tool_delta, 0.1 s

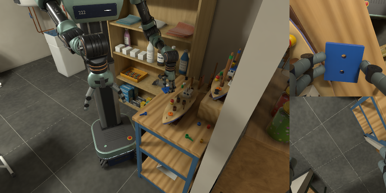R -159 432 512, 0 100 0, 92 0 38, 126, tips 0 -75 146, 12 74 147, -12 74 147. L 157 660 921, 1 100 -1, -42 2 91, 53, tips 0 43 145, 12 -26 146, -12 -27 146. Base. Camera 785, 0 62 79, 100 0 0

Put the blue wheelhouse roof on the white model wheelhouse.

R500500500i500500500m500500500 L458489475500500482485t500483498i500513497m500513497 B500500500
